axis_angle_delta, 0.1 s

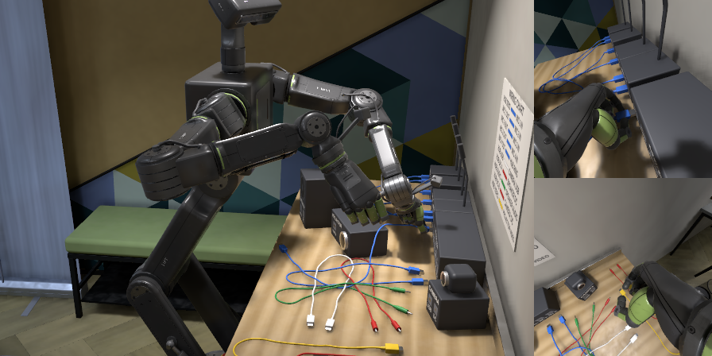R 420 -395 289, 29 47 -83, 59 -77 -23, 5, tips 18 32 106, 18 62 107, 7 43 74, -10 41 66, -21 39 59. L 549 121 29, 42 5 -91, 8 -100 -2, 4, tips 17 -33 107, 18 -59 110, 6 -45 62, -10 -43 56, -22 -42 50. Base. Camera 453 -1556 794, -20 92 -35, 98 21 0

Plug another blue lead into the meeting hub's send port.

right position: 0.0 0.0 0.0; gripper: 0.5; thumb: 0.0 0.0 0.0; index: 0.0 0.1 0.0; middle: 0.0 0.0 0.0; ring: 0.0 0.0 0.0; little: 0.0 0.0 0.0
left position: 0.3 0.1 0.0; rotation: -0.31 -0.65 -0.69 0.1; gripper: 0.0; thumb: 0.3 -1.7 -1.0; index: 0.4 1.8 -1.1; middle: 0.0 0.0 0.0; ring: 0.0 0.0 0.0; little: 0.0 0.0 0.0
base: 0.0 0.0 0.0
